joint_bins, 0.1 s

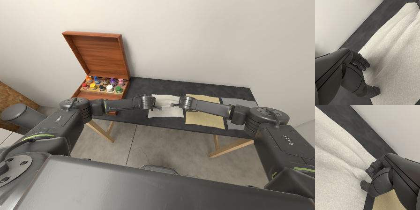R joints 64 28 -99 85 -153 57 -96, 567 -92 851, 0 0 -100, 100 -2 0, 8, tips 14 33 102, 18 47 103, 3 61 104, -10 51 102, -23 53 92. L joints 55 34 -89 94 20 -62 78, 537 102 857, 2 0 -100, -100 2 -2, 49, tips 13 -9 105, 18 -70 106, 3 -71 105, -11 -70 102, -23 -73 92. Torso joints 818. Base. Head 8 55. Camera 125 11 1478, 56 8 -82, 14 -99 0

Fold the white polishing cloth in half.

128 128 128 128 128 128 128 18 128 128 128 128 128 128 128 128 128 128 128 128 128 128 128 127 128 128 128 127 128 128 156 128 128 128 128 128 128 128 128 128 128 128 128 128 128 128 128 128 128 128 128 128
